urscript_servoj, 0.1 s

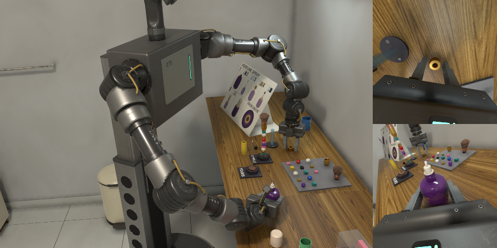R joints 48 25 -98 69 -1 34 -135, 496 4 39, 5 97 -24, 100 -5 0, 58. L joints 76 53 -118 92 -51 -10 37, 448 429 16, 0 0 -100, 100 -1 0, 40. Torso joints 836. Base. Camera 821 -1089 907, -47 76 -44, 87 50 -7
servoj([0.8409, 0.4292, -1.7108, 1.2061, -0.0151, 0.5922, -2.3487]) # right
rq_move(120) # right
servoj([1.3336, 0.9259, -2.0581, 1.6128, -0.8977, -0.1686, 0.6511]) # left
rq_move(162) # left
set_torso([0.836])
set_base([0.000, 0.000, 0.0000])

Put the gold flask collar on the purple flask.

servoj([0.8414, 0.4281, -1.7116, 1.2039, -0.0159, 0.5931, -2.3496]) # right
rq_move(153) # right
servoj([1.3334, 0.9256, -2.0577, 1.6117, -0.8980, -0.1675, 0.6505]) # left
rq_move(229) # left
set_base([0.000, 0.000, 0.0001])
